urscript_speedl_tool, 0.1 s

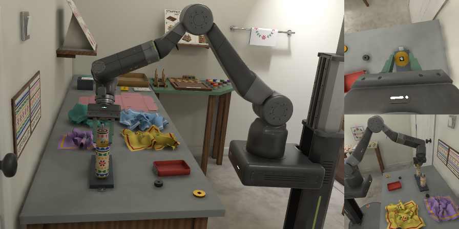R -200 434 1108, 7 84 -53, -99 0 -13, 41. Base. Camera 592, 2 28 96, 100 -8 0

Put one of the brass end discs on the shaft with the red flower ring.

speedl(in_tool([0.000, 0.000, 0.000, 0.00, 0.00, 0.00]), a=5)
rq_move(111)
set_base([0.000, 0.000, 0.00])
